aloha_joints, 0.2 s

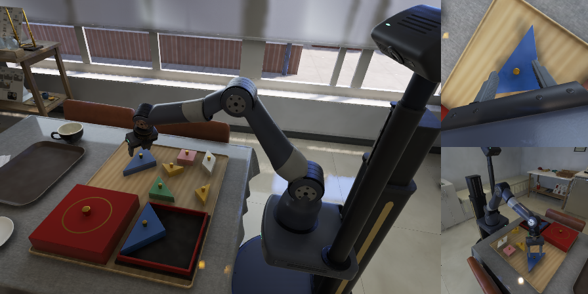R joints 4 48 58 -18 54 44, 698 -104 828, 34 -28 -90, -64 -77 0, 65. Torso joints 327. Base. Camera 246 721 1496, 12 -80 -58, -98 -18 4
[0.073, 0.831, 1.016, -0.323, 0.942, 0.770, 0.59, 0.327, 0.000, 0.000, 0.000]

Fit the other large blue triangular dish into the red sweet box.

[0.074, 0.846, 1.041, -0.332, 0.907, 0.785, 0.25, 0.327, 0.000, 0.000, 0.000]
